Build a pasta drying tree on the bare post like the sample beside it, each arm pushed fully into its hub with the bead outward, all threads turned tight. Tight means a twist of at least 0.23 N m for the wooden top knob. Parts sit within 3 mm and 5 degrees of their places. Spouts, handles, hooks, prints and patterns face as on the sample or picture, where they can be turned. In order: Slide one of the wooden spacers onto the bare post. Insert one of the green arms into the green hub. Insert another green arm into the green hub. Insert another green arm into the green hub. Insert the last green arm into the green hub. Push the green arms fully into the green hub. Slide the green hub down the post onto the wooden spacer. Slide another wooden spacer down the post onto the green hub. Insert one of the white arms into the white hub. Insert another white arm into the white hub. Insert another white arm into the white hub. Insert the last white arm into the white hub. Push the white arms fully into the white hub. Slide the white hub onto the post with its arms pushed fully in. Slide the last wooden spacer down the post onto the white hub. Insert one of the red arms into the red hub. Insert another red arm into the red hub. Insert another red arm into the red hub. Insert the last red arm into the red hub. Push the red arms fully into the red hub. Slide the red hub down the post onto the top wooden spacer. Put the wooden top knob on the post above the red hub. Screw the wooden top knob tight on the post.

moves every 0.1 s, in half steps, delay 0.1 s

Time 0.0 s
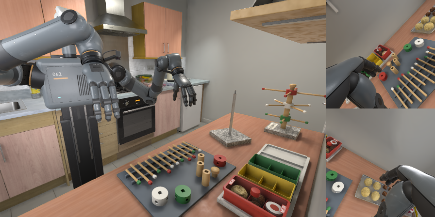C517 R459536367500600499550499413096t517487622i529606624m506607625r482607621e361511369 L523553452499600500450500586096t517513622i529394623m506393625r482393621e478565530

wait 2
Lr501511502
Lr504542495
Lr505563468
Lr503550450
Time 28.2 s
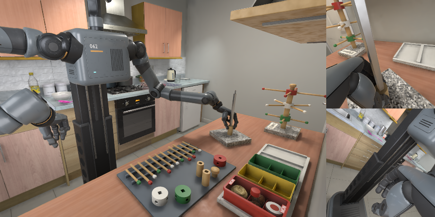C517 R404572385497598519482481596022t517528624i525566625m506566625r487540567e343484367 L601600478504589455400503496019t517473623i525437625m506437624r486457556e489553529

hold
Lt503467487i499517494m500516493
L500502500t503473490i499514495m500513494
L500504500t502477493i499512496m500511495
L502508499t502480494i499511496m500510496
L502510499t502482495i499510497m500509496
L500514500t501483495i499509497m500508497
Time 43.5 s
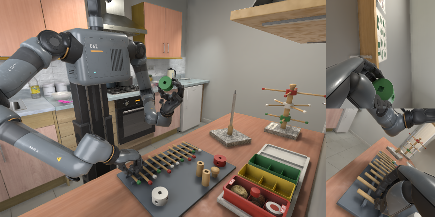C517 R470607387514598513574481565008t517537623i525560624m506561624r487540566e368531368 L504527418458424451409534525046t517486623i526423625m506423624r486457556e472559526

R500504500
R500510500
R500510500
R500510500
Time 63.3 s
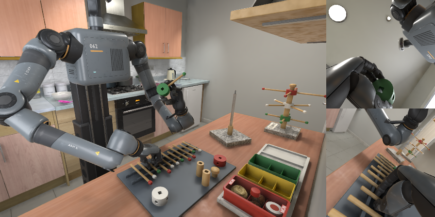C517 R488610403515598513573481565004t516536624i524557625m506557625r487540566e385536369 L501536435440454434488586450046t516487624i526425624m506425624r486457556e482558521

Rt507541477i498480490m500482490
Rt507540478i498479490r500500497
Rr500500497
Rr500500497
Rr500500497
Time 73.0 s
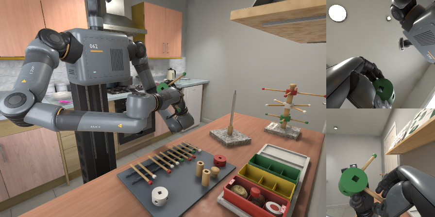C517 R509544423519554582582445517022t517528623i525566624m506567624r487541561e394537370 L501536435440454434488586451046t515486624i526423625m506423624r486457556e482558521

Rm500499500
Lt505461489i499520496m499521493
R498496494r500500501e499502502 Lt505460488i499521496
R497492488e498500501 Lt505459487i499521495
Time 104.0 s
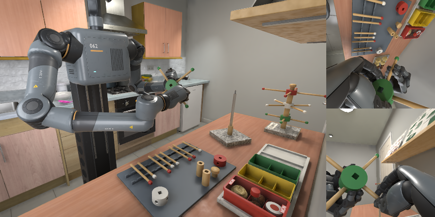C517 R519542431532546583574433508003t517538623i524557625m506557624r486543556e401542377 L511534443499463407516408537046t515487623i526425625m506425624r486457556e449548553

R503486510493490481500 Li500519495m499520493
R498490509497494490500 Li500519495m499520493
R492496509504502507500 Li500519496m499520494
R488500508510508520500 Li500519496m499520494
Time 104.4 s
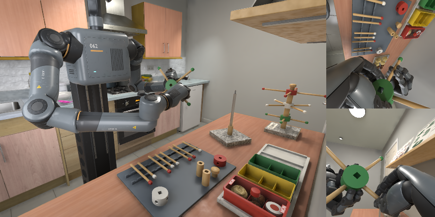C517 R520541432533546582569428513003t516538623i524557625m506557624r486543556e402543377 L511534443499463407516408537046t516487623i526425624m506425624r486457556e449548553

R484502509514510525500 Li500519496m499520494
R484502509513510523500 Li500519496m499519494
R488502508511508518500 Li500519496m499519494
Li500519495m499519493
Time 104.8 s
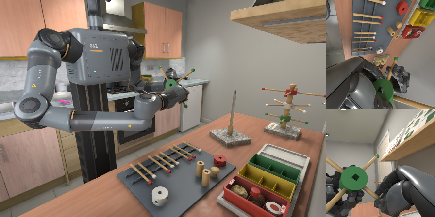C517 R518542431532545583580440501003t516538623i524557625m506557624r486543556e398541374 L511534443499463407516408537046t517488624i526425625m506425624r486457556e449548553

R498492509498494494500 Li500519495m499519493
R503488510491490484500 Li500519495m499519493
R505486509489488478500 Li500519496m499519494
R504488507493490481500 Li500518496m499519494
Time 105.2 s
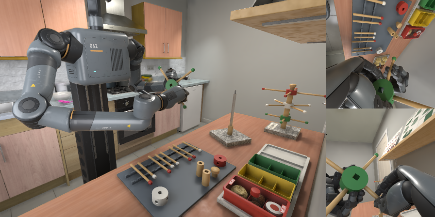C517 R518542432532545583579438504003t517538623i524557625m506556624r486543556e399541375 L511534443499463407516408537046t516488624i526426624m506426624r486457556e449548553

R499492504498496494500 Li500518496m499519494
R499498502503500503500 Li500518496m499519494
R500502500503500503500 Li500519496m499519494
R502504499502500501500 Li500519495m499519493
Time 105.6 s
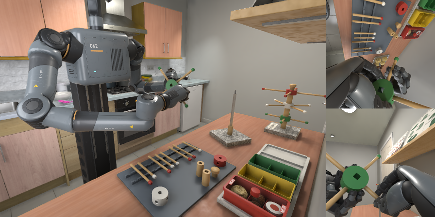C517 R519542432532546583575434507003t517538623i524557625m506556624r486543556e400542376 L511534443499463407516408537046t516487623i526425625m506425624r486457556e449548553

Li500519495m499520493
Li500520495m499520493
R501498502 Li500519495m499520493
Li500519495m499520493
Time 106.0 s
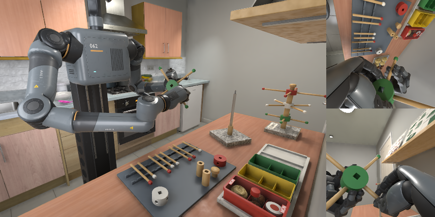C517 R519543431531545584575435507003t517538623i524557625m506556624r486543556e401542376 L512535443499463407516408536046t517487624i526425625m506425624r486457556e450548553

Rt503520492i499489495m500491495 Li500519495m499519493
R500500500t500501500i500499500m500499500 Li500519495m499519493
Rt500499500i500501500m500501500 Li500519495m499520493
Rt500499500i500502500m500502500 Li500519495m499520493
R499498496t500499499i500502499m500502499 Li500519495m499520493
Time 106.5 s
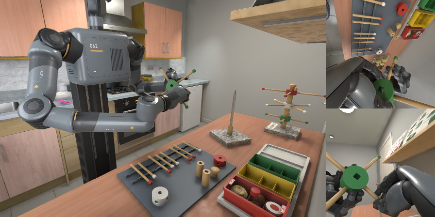C517 R519543431531545584575435507007t517535624i525559625m506557624r486543556e401542376 L512535443499463407516408536046t518487624i526425624m506425624r486457556e450548553

R498496492t500499500i500503500m500503500 Lt505456486i500519495m499519493
R495490483t500492499i501507500m500508500r500498504 Li500520495m499520493
R490486474t500493500r500497506 Lt504457487i500520496m499520493
R486482467494496500500t500495500r500498507 L498500501501502502500i500520496m499520493
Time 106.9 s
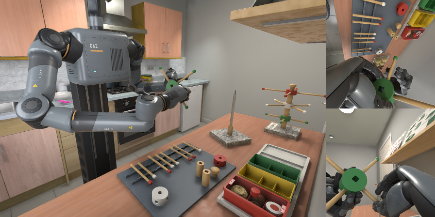C517 R518541428531545584575435507020t517529623i525565625m506565624r487541560e399541375 L512535443499463407516408536046t518487623i526424624m506425624r486457556e450548553

R481478462483490499500i500501500r500499506 L498500499504504505500i500520496m499520493
R475474457475484499500r500500504e497450455 L491504492509506510500i500520495m499520493
R465474452473482500500r500500503 L480510483515512515500i500520495m499520493
R455474446473482500500 L464520469518516518500i500520495m499520493
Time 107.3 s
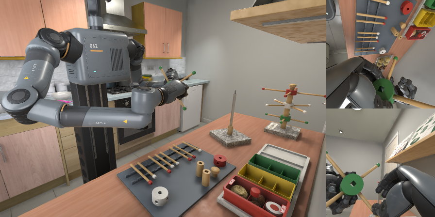C517 R512536419524558578573437525023t517527623i525566625m506566624r487540566e398531366 L509536441497469405524408530046t518487623i526424625m506425624r486457556e455548554

R447472440472482498500 L449532454518518518500i500520495m499520493
R439472439472480498500 L438538443520518517500i500520496m499520493
R434476438472480498500 L434540438518516513500i500520496m499520493e544516473
R431480441473480500500 L436540435518514511500i500520495m499520493e537520462
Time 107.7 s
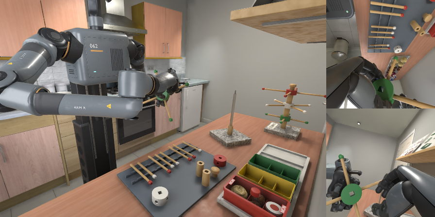C517 R501532407516571568568442544023t517527623i525566625m506566624r487540567e393522359 L498543431489480403537408515046t518487623i526424625m506425624r486457556e462548553

R427480442475482499500 L437540435515514510500t504457487i500520495m499520493e535522456
R426482444475482499500 L439542434515514510500i500520495m499520493e536522450
R424488447475480499500 L439542434515514508500i500520495m499520493e532522445
R425492449473480500500 L439542434516512506500i500520495m499520493e528522438
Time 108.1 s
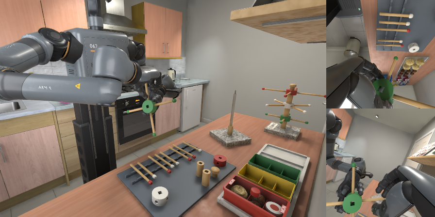C517 R483528392508585553559453566023t517527623i525566625m506566624r487540567e381508354 L483554415479491403545411499046t517487623i526424625m506425624r486457556e471554540

R423496451473480500500 L441542432516512506500i500520495m499520493
R425500455473478500500 L443542431517512508500i500520496m499520493
R426506461473478500500 L445544431517512508500t504457487i500520496m499520493
R432512468475480499500 L446544428516512506500i500520495m499520493e513512417
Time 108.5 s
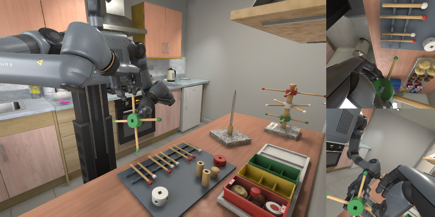C517 R467529382503594535548468582023t517527623i525566625m506566624r487540567e372499354 L470564400470501404549414484046t517487623i526424625m506424624r486457556e477558525

R438518474475480499500 L446544428518514505500i500520495m499520493e510510412
R446522478473478500500 L448544428520514505500i500520495m499521493e513504407
R454526484473478500500 L450546427522514504500i500520495m499521493e529492404
R466530489475480499500 L456546436524516505500i500520495m499521493e550478406
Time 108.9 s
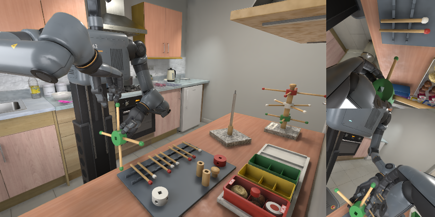C517 R456533376500598518536483592023t517527623i525566625m506566624r487540567e366494355 L459573387462512408549419469046t516487623i526424625m506424624r486457556e478560510

R476536495477482498500 L466544447526516505500i500520495m499521493e560466412
R485532500480484497500 L479536464523512502500i500520496m499521493e550466429
R494522502485488498500 L491522484517508501500i500520496m499521493e533476457
R499512502492494500500 L499510496509506502500i500520495m499521493e517486480
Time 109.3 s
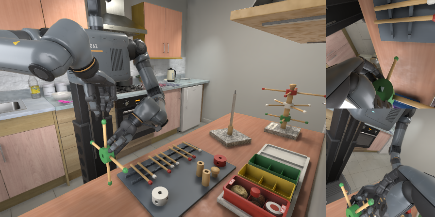C517 R451540374501600501523499597023t517527623i525566625m506566624r487540567e363492356 L452583377452527417547428449046t516487623i526424625m506424625r486457556e490553490

Li500520495m499521492
Li500520495m499521492
Li500520495m499521492
Li500520495m499521493
R500502500t500504500i500495500m500496500 Li500520495m499521493
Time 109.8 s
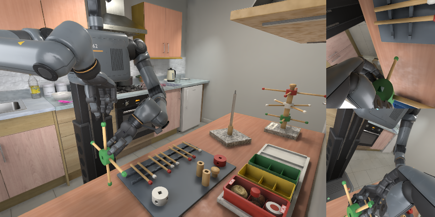C517 R451541375500600500522500597023t517527623i525566625m506566624r487540567e364492356 L453583377451528418547428448046t516487623i526424625m506424624r486457556e491552489

R498506501 L500502500i500520495m499521493e508496500
R498510501t500504500i500495500m500496500 L499504502i500520496m499521493e515494500
R498510501t500504500i500495500m500496500 L499506502i500520496m499521493e513494502
R500508500i500495500m500496500 L501508502499500498500i500520495m499521492e509496502
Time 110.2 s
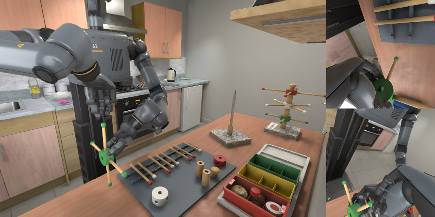C517 R451542375500600500522500597014t517531623i525561625m506562624r487540567e363492356 L452584377451528418547428448046t516487623i526424625m506424625r486457556e493551489

R500508500t500504500i499494500m500496500 L501510502i500520495m499521492e503500503
R498510501t500504500i499494500m500496500 L500508500i500520495m499521492e499502502
R499510502t500504500i499494499m500496500 L498508501498500501500t506457487i500520495m499521493e497502503
R501508502t500504500m500496500 L498506501i500520495m499521493
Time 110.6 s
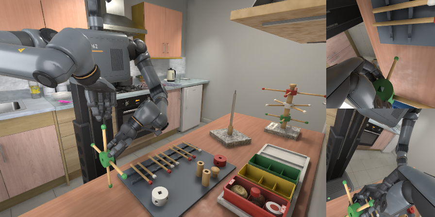C517 R451544375500600500523500597002t517537623i524553625m506556624r487540567e363493356 L452586377451528417546428448046t516487623i526424625m506424624r486457556e493551490

R500508500t500504500i500498500m500496500 L501506502i500520495m499521493
R500510500t500504500m500496500 L500506500t505457487i500520495m499521493
R498510501t500501500m500499500 L500506500i500520495m499521493
R498508501t501511497i499494498m500496498r500500499 L500506500i500520495m499521493
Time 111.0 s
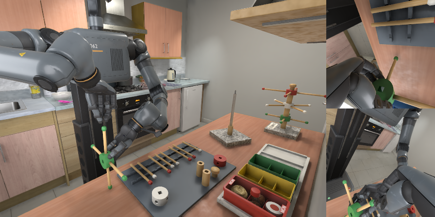C517 R451546375500600500522500597000t517539624i524552625m506552624r487540567e363494356 L452587377451527417546428449046t517487623i526424625m506424624r486457556e493551490

R498506501t503524489i499487494m500490494r500500497 L500506500i500520496m499521493
Rt504528486i499485493m500488493 L500504500i500520496m499521493
Rt503519492i499489495m500493496r500500497 L500504500i500520495m499521493
Rt502509496i499494497m500497499r500500497 L501506502i500520495m499521493
